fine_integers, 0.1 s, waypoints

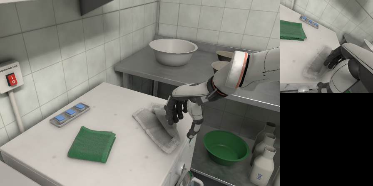R 520 103 93, 4 2 -100, 91 40 5, 62, tips 22 25 176, 30 108 178, 6 108 178, -17 109 173, -39 111 155. Camera -22 363 546, 85 -18 -49, -19 -98 2
51987,10322,9270,17048,26082,598,6238,2164,2452,17624,3007,10815,17768,571,10826,17771,-1747,10886,17253,-3906,11133,15475

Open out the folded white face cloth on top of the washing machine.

56288,8128,10625,20504,23560,381,6216,2163,2396,17619,2991,10877,17754,574,10873,17740,-1744,10905,17256,-3898,11140,15472
